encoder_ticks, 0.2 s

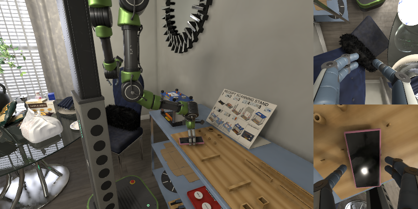R joints 23 -11 83 42 -64 86, 400 -289 37, 6 -7 -100, -60 -80 1, 89, tips 0 -54 146, 12 52 147, -12 52 147. L joints 59 12 95 -42 -109 -94, 248 638 254, 0 0 -100, -93 37 0, 32, tips 0 25 145, 12 -25 146, -12 -25 147. Torso joints 831. Base. Camera -256 -867 582, 53 77 -34, 82 -57 -2
2309,1927,2998,2522,1321,3030,89,0,-54,146,12,52,147,-12,52,147,2722,2186,3128,1570,812,977,32,0,25,145,12,-25,146,-12,-25,147,831,0,0,2048

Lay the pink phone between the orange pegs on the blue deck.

2309,1931,2984,2525,1329,3023,90,0,-54,146,12,52,147,-12,52,147,2722,2186,3128,1570,812,977,33,0,25,145,12,-25,146,-12,-25,147,831,0,0,2048
